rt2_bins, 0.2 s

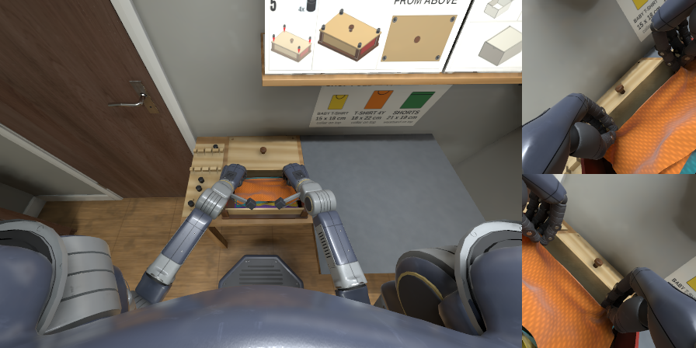R 450 -98 71, 30 9 -95, 91 27 31, 0, tips 10 51 120, 19 55 126, 3 58 127, -13 49 121, -28 51 109. L 448 75 72, 30 -9 -95, -92 26 -31, 0, tips 15 -48 121, 22 -57 126, 3 -53 124, -13 -49 122, -28 -51 109. Base. Head 0 60. Camera 98 0 724, 50 0 -87, 0 -100 0

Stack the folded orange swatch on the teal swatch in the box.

0 127 128 126 127 131 128 255 128 128 128 128 128 128 128 128 128 128 128 128 128 128 128 127 128 126 129 131 130 255 128 128 128 128 128 128 128 128 128 128 128 128 128 128 128 128 128 128 128 128
